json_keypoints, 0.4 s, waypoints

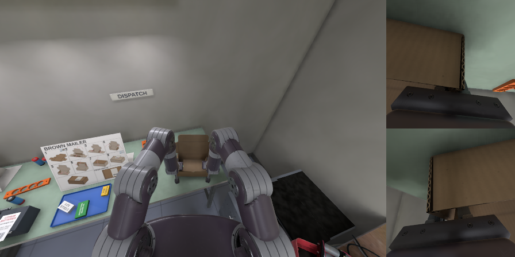R 516 -100 33, 61 1 -79, -1 100 1, 28. L 510 114 27, 59 -1 -80, 1 100 0, 13. Base. Camera 24 1 844, 72 0 -69, 1 -100 0
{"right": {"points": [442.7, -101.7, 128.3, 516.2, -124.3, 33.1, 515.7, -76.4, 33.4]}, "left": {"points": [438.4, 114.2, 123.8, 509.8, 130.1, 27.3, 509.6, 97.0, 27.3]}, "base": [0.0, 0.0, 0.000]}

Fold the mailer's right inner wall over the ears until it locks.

{"right": {"points": [444.0, -106.0, 127.6, 517.0, -116.4, 32.4, 517.0, -96.4, 32.4]}, "left": {"points": [437.0, 115.0, 120.0, 510.0, 127.3, 24.8, 510.1, 103.2, 24.7]}, "base": [0.0, 0.1, 0.000]}
